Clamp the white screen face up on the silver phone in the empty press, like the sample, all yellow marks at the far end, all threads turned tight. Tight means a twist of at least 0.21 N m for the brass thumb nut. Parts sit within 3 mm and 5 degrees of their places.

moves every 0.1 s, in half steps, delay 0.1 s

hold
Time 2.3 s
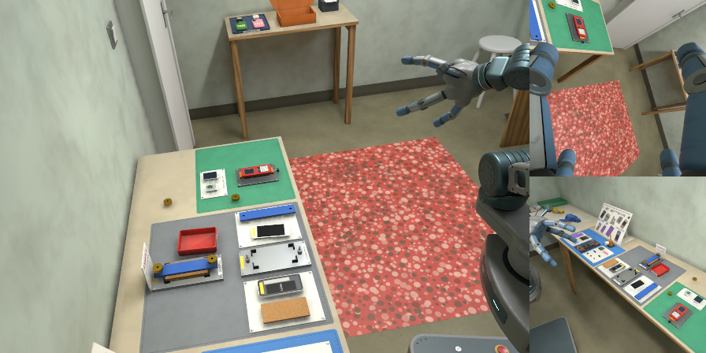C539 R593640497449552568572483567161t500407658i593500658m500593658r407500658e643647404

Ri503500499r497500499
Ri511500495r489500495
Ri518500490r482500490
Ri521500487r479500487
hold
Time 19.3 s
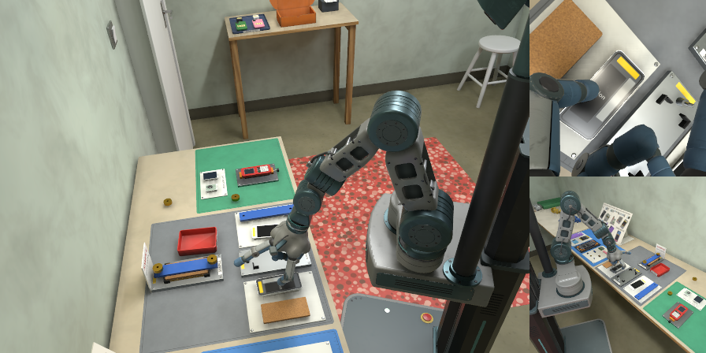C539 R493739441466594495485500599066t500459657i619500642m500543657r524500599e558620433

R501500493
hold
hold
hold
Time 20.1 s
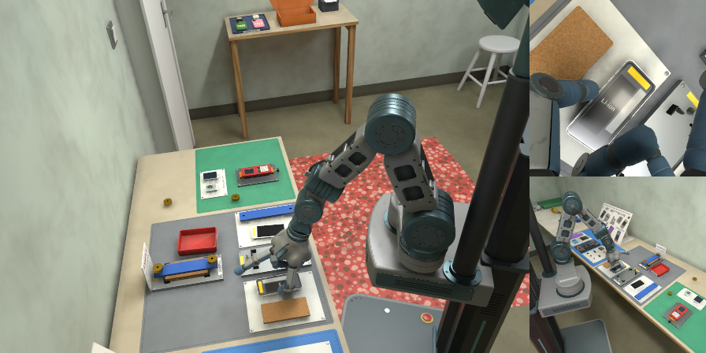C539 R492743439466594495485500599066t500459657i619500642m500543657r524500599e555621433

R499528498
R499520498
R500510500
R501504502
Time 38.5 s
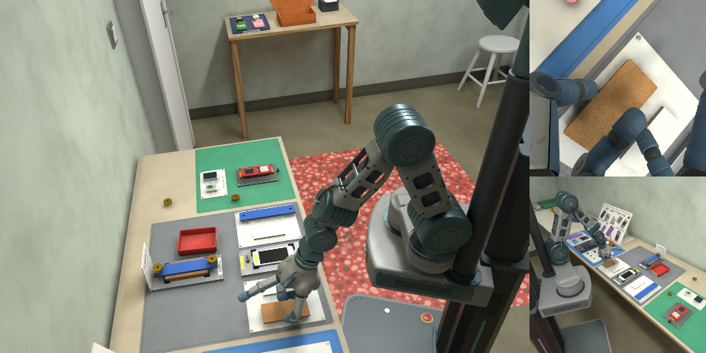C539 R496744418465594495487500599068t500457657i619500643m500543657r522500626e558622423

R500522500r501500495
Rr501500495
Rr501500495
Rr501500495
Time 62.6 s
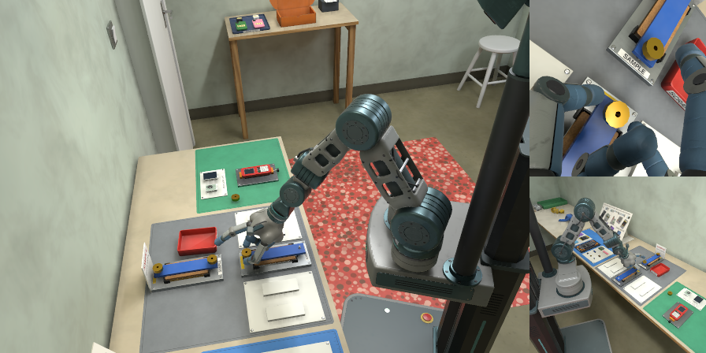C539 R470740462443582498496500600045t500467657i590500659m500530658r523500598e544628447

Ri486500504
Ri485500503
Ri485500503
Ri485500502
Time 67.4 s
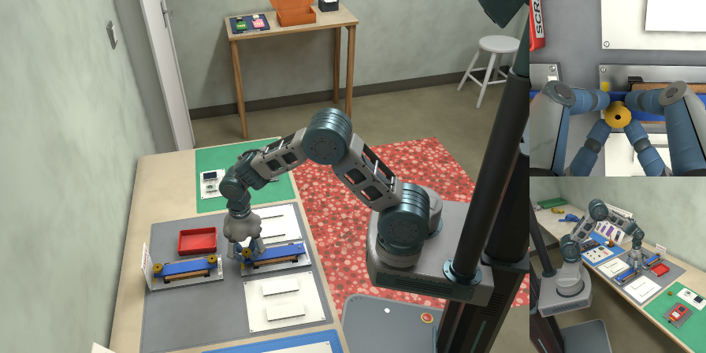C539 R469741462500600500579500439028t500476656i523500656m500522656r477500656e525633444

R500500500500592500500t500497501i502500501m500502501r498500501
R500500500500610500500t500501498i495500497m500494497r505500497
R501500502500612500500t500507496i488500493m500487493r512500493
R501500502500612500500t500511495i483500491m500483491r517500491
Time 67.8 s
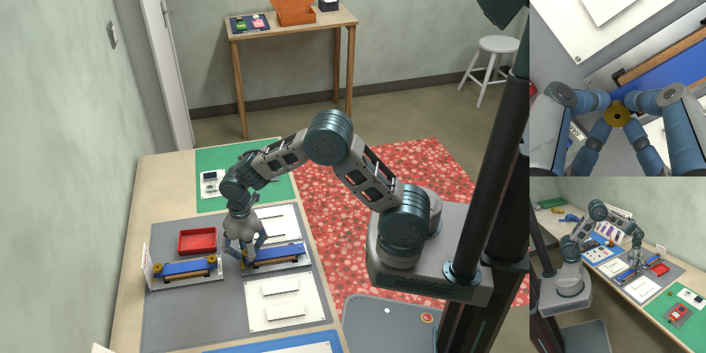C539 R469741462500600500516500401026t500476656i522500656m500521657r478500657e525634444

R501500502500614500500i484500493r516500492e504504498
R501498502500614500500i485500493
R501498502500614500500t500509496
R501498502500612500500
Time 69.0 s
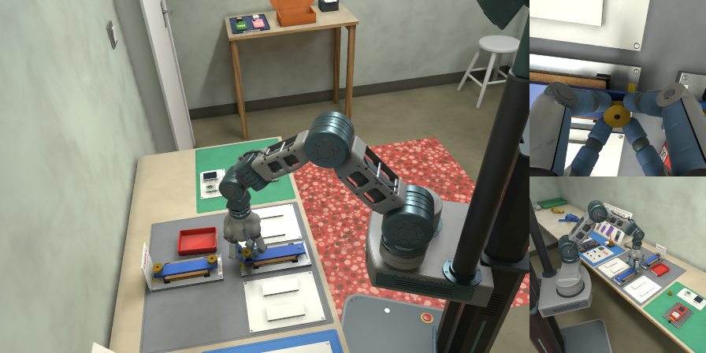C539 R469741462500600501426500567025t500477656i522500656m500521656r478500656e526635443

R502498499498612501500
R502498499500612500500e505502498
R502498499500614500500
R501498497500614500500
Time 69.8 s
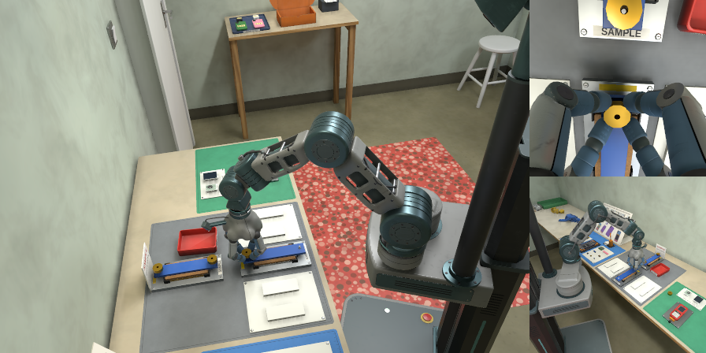C539 R470741462500600500572500570025t500477656i522500656m500521656r478500656e526635444

R499498498500612500500
R499498498500614500500
R500496500501606502500
R498498501500568500500
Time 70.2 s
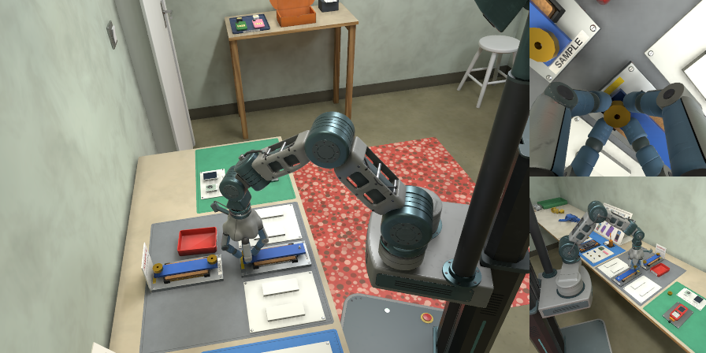C539 R470741462500600500600500497025t500477656i522500656m500521656r478500656e526635443

R498498501500526500500
hold
hold
Rt500507498i489500495m500489495r512500495
R498498501500496500500t500502499i496500498m500496498r504500498
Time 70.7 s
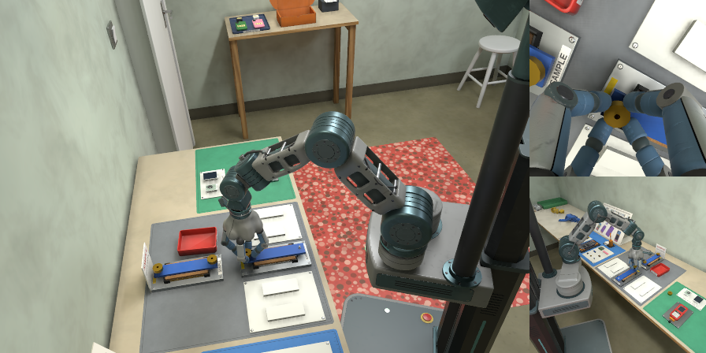C539 R470741462500600500599500485025t500477656i522500656m500521656r478500656e526635443

R498498501500494500500t500499500i501500500m500501500r499500500
R500498500500484500500t500497500i503500500m500503500r497500500
R500500500500450500500t500497500i503500500r497500500
R500500500500414500500
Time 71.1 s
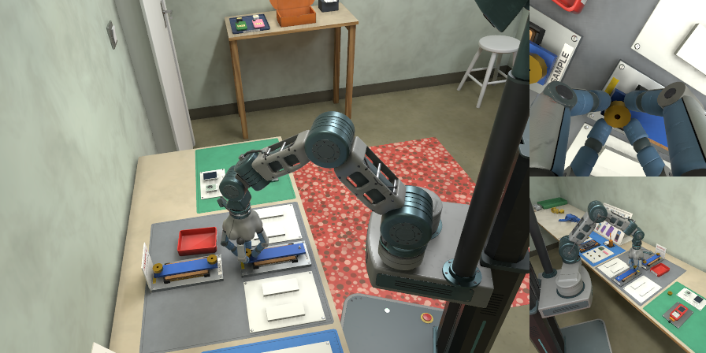C539 R469741462500600500600500495030t500475656i524500657m500524657r476500657e526635444

R500500500500396500500i502500500m500503500r497500500
R500500500500392500500t500499500i503500500m500504500r497500500
R500500500500392500500t500498501i503500501m500504501e502500499
R501500502500392500500r498500501
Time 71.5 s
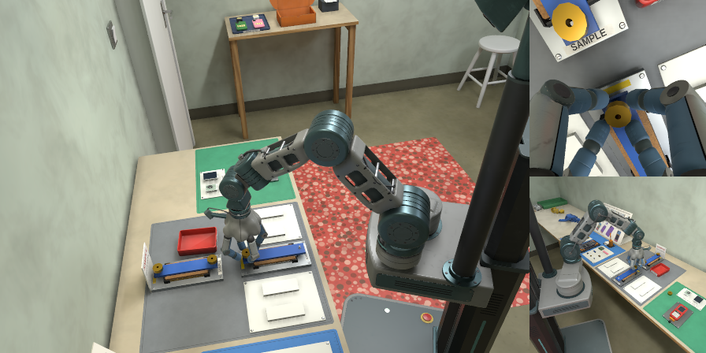C539 R469741462500600500583500556034t500473656i527500657m500526657r473500657e526634444

R503500501500392500500t500498501
R500500500500392500500m500501500
R500500500500392500500e498500501
R500500500500392500500
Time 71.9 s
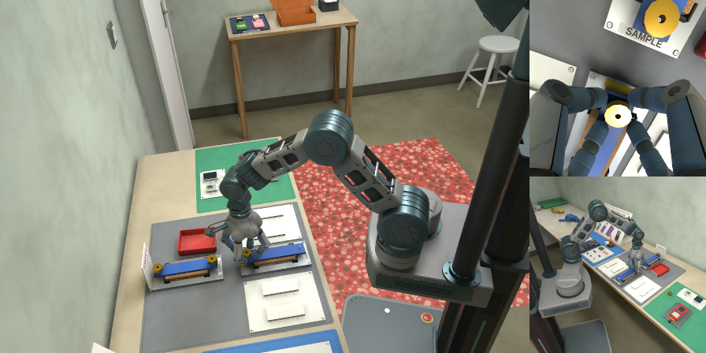C539 R469741462500600500509500600039t500471657i529500657m500529657r471500658e526634444

R500500500500392500500
R498500501500392500500
R500500500500392500500e502500499
R500500500500392500500
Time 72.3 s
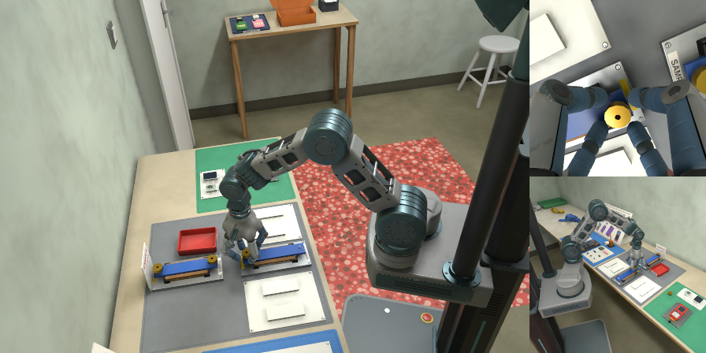C539 R469741462500600500436500577039t500471657i529500657m500529657r471500658e525633444

R502500499500392500500
R501500502500392500500
R500500500500392500500e502500499
R500500500500392500500
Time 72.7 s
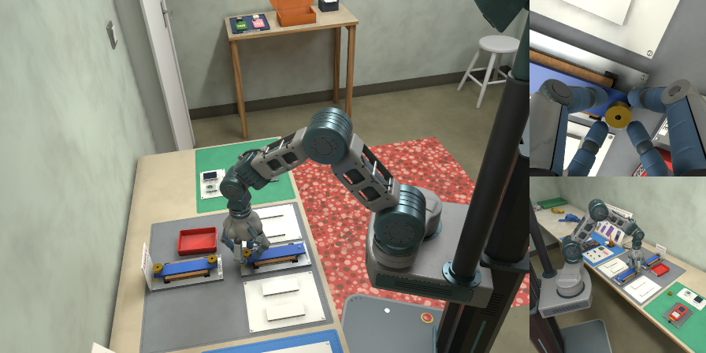C539 R469741462500600500402500519039t500471657i529500657m500529657r471500658e525633444

R500500500500392500500
R498500501500392500500
R500500500502392499500
R502498499502392499500e502502495
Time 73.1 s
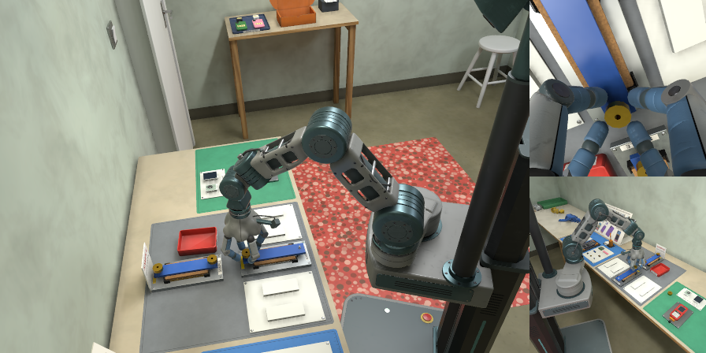C539 R469741462500600499417500444039t500471657i529500657m500529657r471500658e525633445

R500498500500392500500
R500500500500392500500
R499502503500392500500
R500500500500392500500
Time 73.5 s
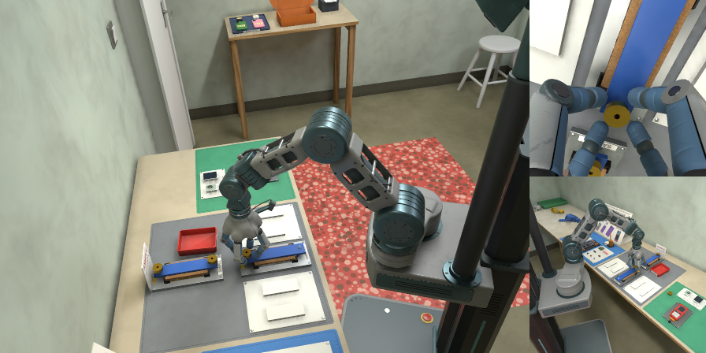C539 R469741462500600500482500402040t500471657i529500657m500529657r471500658e524633445

R500498500501394502500
R500500500501392502500e502498499
R500500500500392500500
R500500500500400500500
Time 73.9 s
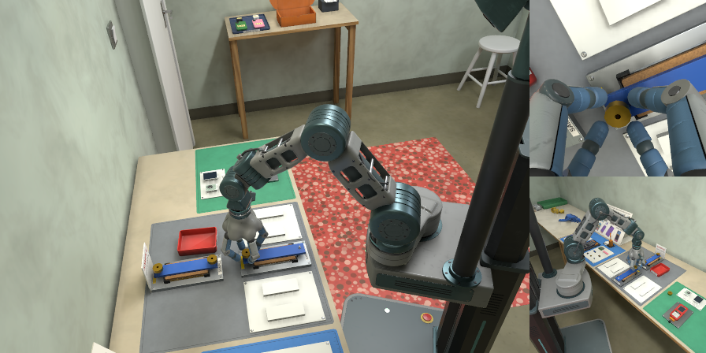C539 R469741462500600500564500423040t500471657i529500657m500529657r471500658e524632445

R501500502500436500500
R502500499500474500500
hold
hold
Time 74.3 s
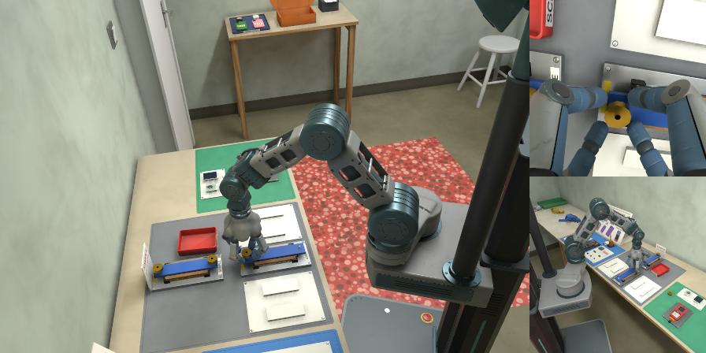C539 R469741462500600500589500453040t500471657i529500657m500529657r471500658e524631445

hold
R499500503500504500500t500505500i495500500m500495500r505500500
R500500500500506500500
R500500500500512500500t500505500i495500500r506500500
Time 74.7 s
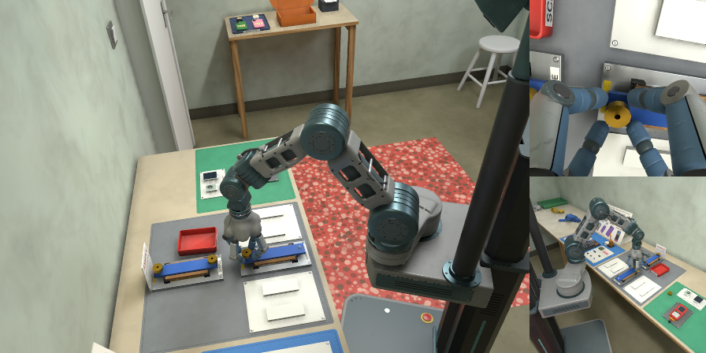C539 R469741462500600500588500452033t500474657i526500658m500526657r474500658e524631445

R500500500500524500500t500505500i495500500m500495500r506500500
R500500500500560500500t500505500i495500500m500495500
R500500500500594500500t500501499i499500499m500499499r502500499e505504496
R500500500500610500500t500504497i492500496m500494497r508500496
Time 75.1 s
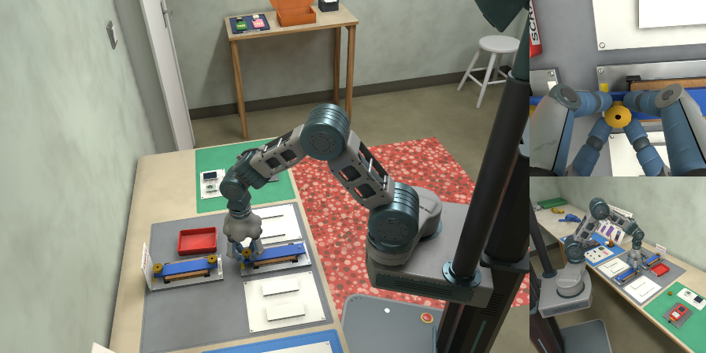C539 R469741462500600500561500421026t500478658i523500658m500523658r478500658e524631445

R500500500500614500500t500509495i486500492m500487493r515500492
R501498502500616500500t500511495i482500491m500484492r518500491
R501498502500616500500e505506496
R500498500498616501500
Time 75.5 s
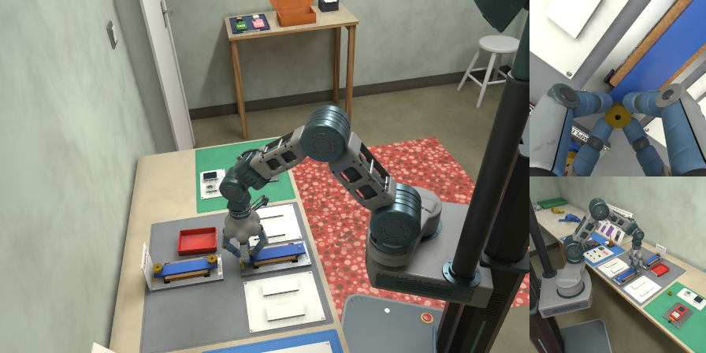C539 R469741462500600500483500401023t500479656i521500657m500521656r480500657e525632445

R502496499498614501500
R500498500500614500500
R500498500499614498500
R500496500500616500500
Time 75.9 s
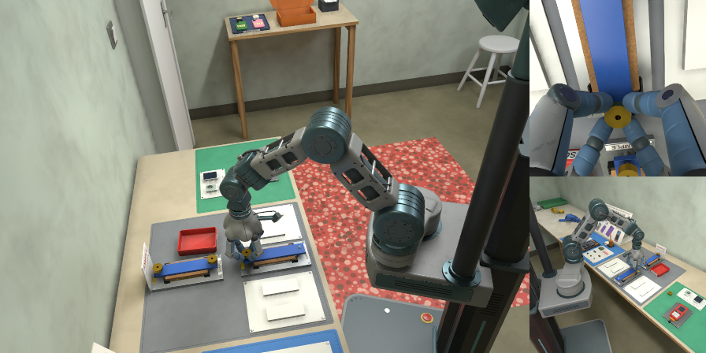C539 R469741462500600500416500446023t500479656i521500657m500521656r480500657e525633445

R500498500500616500500e505508496
R502498499500614500500
R500496500498614501500
R500498500498616501500
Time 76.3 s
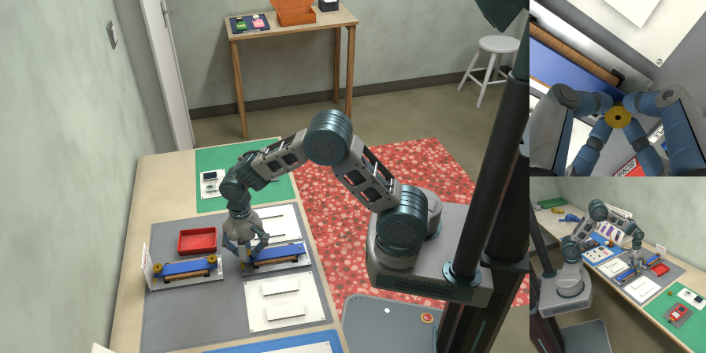C539 R469741462500600500401500516023t500479656i521500657m500521656r479500657e525634444

R500496500500616500500
R500496500500614500500
R500496500500614500500
R500496500500616500500e507502497
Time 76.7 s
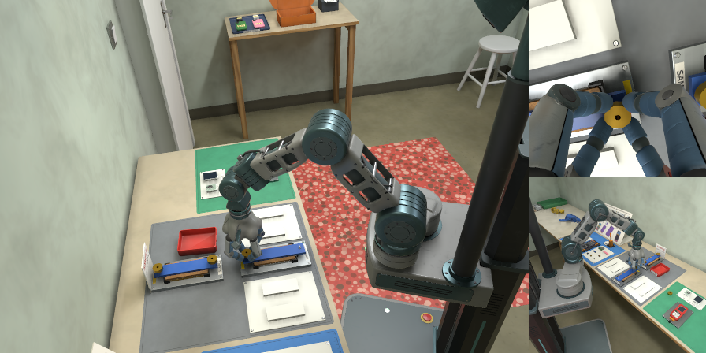C539 R469741462500600500455500589023t500479656i521500657m500521656r480500657e525634444

R500496500500616500500
R500496500501614502500
R500496500501614502500
R500496500500616500500
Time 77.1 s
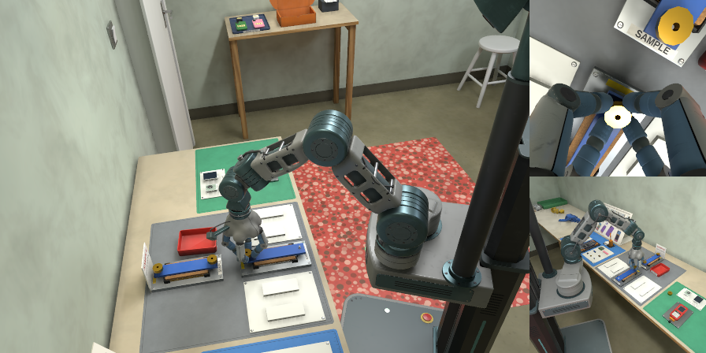C539 R469741462500600500536500593023t500479656i521500657m500521656r480500657e525634444

R500496500498616501500e506502499
R500496500500614500500
R500496500500614500500
R500496500500616500500
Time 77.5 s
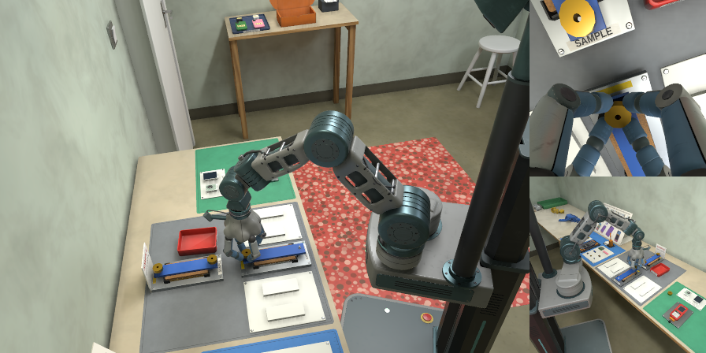C539 R469741462500600500593500536023t500479656i521500657m500521656r480500657e526635444

R500496500501608502500
R500496500500568500500
R500496500500526500500
hold
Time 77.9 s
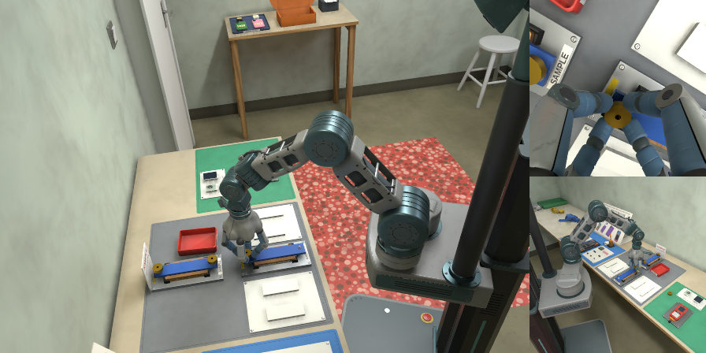C539 R469741462500600500599500486023t500479656i521500657m500521656r480500657e526635444

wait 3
R501494502
R501492502
hold
hold
Rt500505498i491500496m500492497r509500496
R500492500500498500500t500501500i501500500m500501500r501500500e505506496
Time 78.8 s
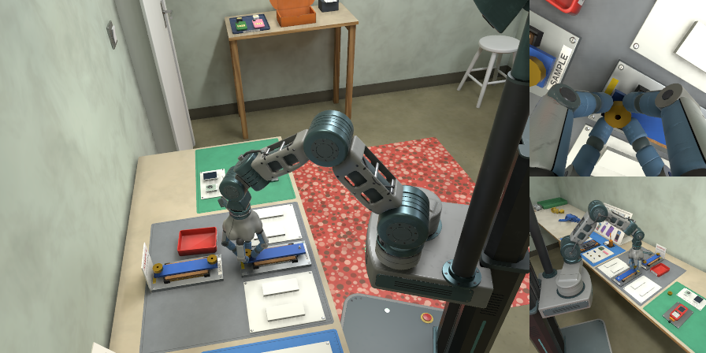C539 R469741462500600500599500486024t500479657i521500657m500521656r479500657e526634444

R500494500500494500500t500498500i502500500m500502500r498500500
R502496499500484500500t500496500i504500500m500503500r496500500
R503502501500450500500m500502499r497500499
R500502500500414500500r497500500
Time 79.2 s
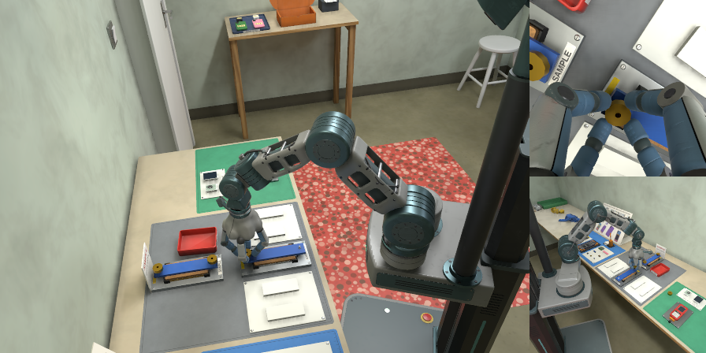C539 R469740462500600500600500495029t500476657i524500657m500524657r476500657e526635443

R502500499500396500500t500498500i502500500m500502500r497500500
R502500499500392500500m500502501
R500500500500392500500
R500500500500392500500t500499501e500502500
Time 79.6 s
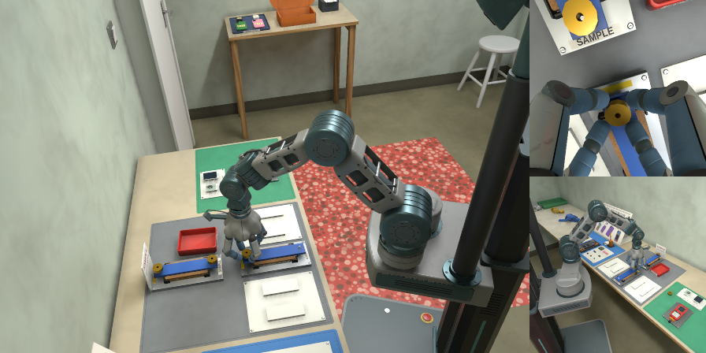C539 R470741462500600500577500564034t500474657i527500657m500526657r473500657e526634444

R500500500500392500500
R500500500500392500500m500501500
R501500502500392500500
R501502502500392500500
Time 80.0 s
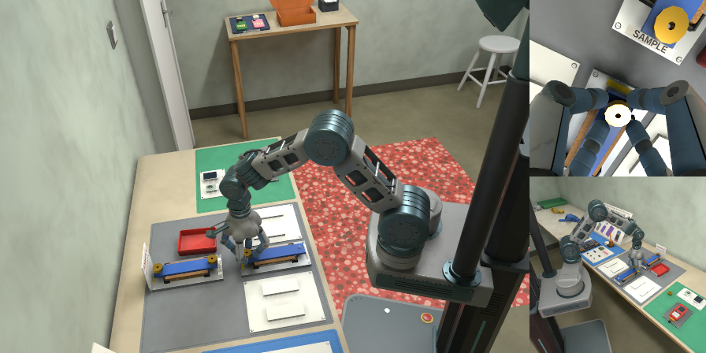C539 R469741462500600500499500600036t500473658i527500657m500527657r473500657e526634444

R500500500500392500500e502502499
R500498500500392500500
R500498500500392500500
R498500501500392500500
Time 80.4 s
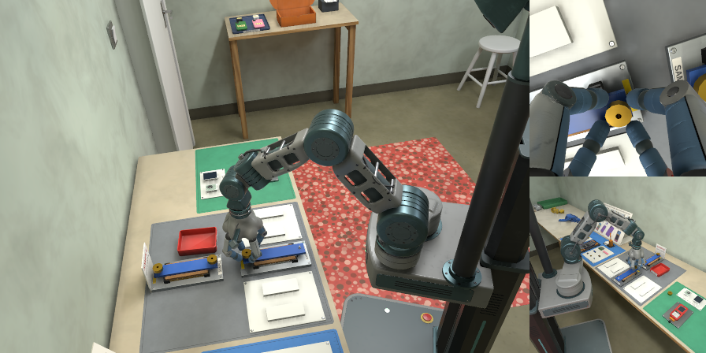C539 R470741462500600500429500570036t500473658i527500657m500527657r473500657e526634444

R500502500500392500500
R500500500500392500500e502500499
R500498500500392500500
R500500500500392500500
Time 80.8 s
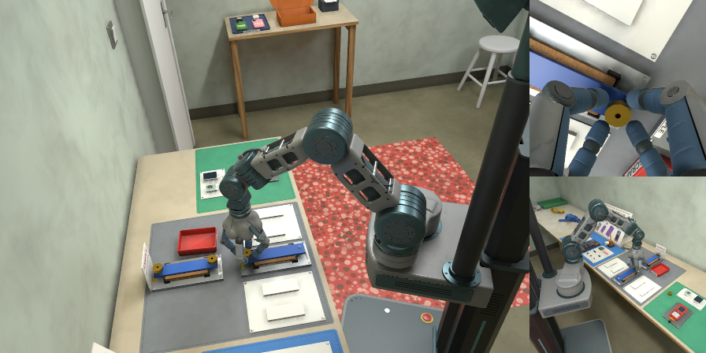C539 R469741462500600500400500499036t500473658i527500657m500527657r473500657e525633444

R500500500500392500500
R500500500500392500500
R502500499500392500500e502498499
R500500500501392502500
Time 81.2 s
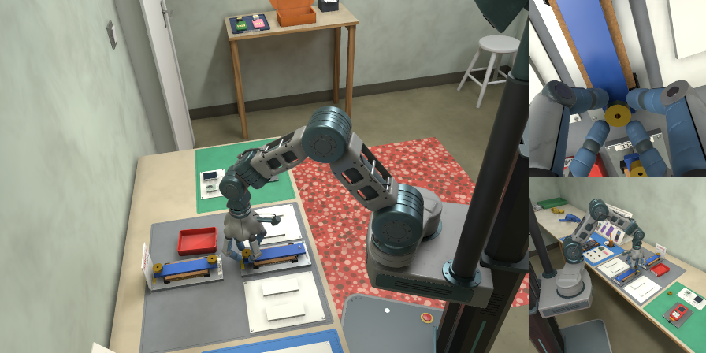C539 R469741462500600499423500436036t500473658i527500657m500527657r473500657e525633445

R500498500501392502500
R500498500502392499500
R500500500502394499500e498504496
R500502500500392500500
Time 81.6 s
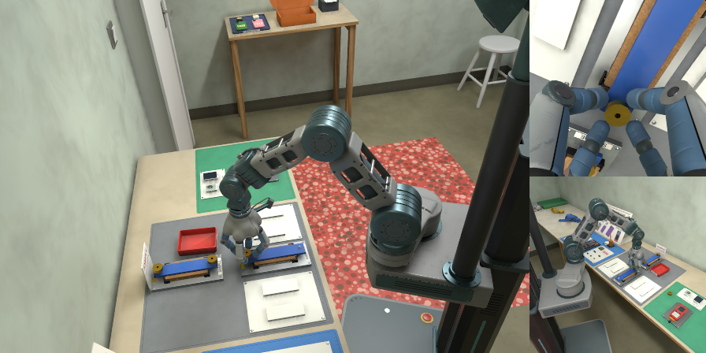C539 R469741462500600500501500400036t500473658i527500657m500527657r473500657e525632445

R502500499500392500500
R501500502500392500500
R498500501500392500500
R500500500500400500500
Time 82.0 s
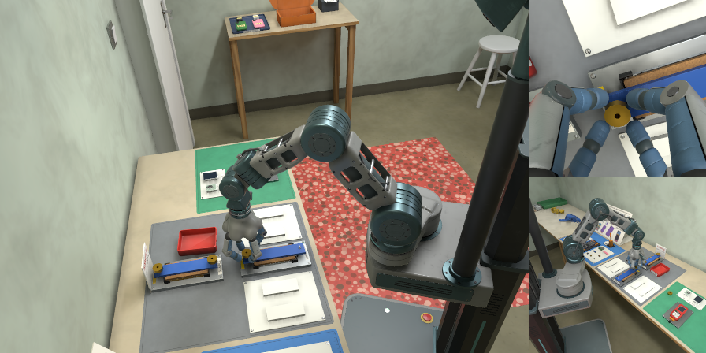C539 R469741462500600500564500423036t500473658i527500657m500527657r473500657e524632445

R500500500500436500500
hold
R500498500501496502500
R501500502
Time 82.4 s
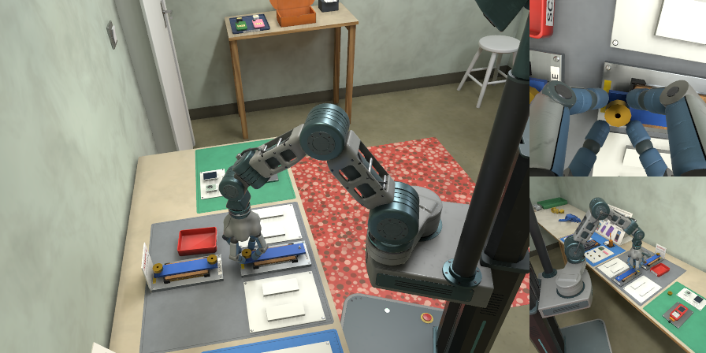C539 R469741462500600500588500453036t500473658i527500657m500527657r473500657e524631445

hold
hold
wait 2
R500502500
hold
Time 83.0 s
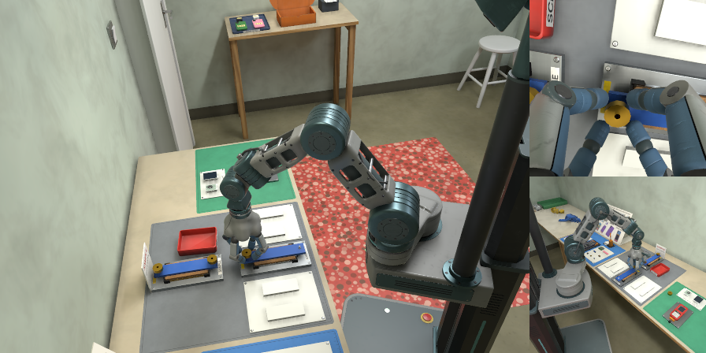C539 R469741462499600500588501453036t500473658i527500657m500527657r473500657e524631445

hold
hold
R500500500500502500500t500506499i496500500m500496500r505500500
R500500500500506500500
R500500500500512500500t500505500m500496500r505500500
